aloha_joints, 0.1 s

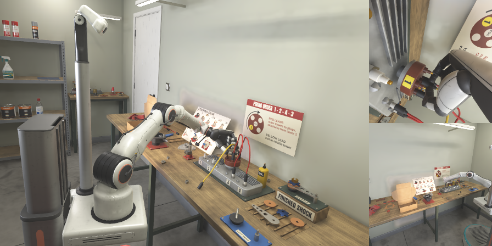R joints -46 56 59 131 -90 -123, 735 313 148, 22 -91 -34, 96 26 -9, 2, tips 25 49 154, 26 83 157, 9 64 89, -14 61 79, -31 60 72. Torso joints 519. Base. Camera 85 -852 681, 26 93 -27, 97 -25 8
[-0.796, 0.985, 1.024, 2.293, -1.576, -2.144, 0.02, 0.025, 0.049, 0.154, 0.026, 0.083, 0.157, 0.009, 0.064, 0.089, -0.014, 0.061, 0.079, -0.031, 0.060, 0.072, 0.519, 0.000, 0.000, 0.000]

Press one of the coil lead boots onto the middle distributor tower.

[-0.796, 0.982, 1.026, 2.293, -1.576, -2.146, 0.03, 0.025, 0.048, 0.153, 0.026, 0.084, 0.157, 0.009, 0.064, 0.089, -0.014, 0.062, 0.080, -0.031, 0.060, 0.072, 0.519, 0.000, 0.000, 0.000]
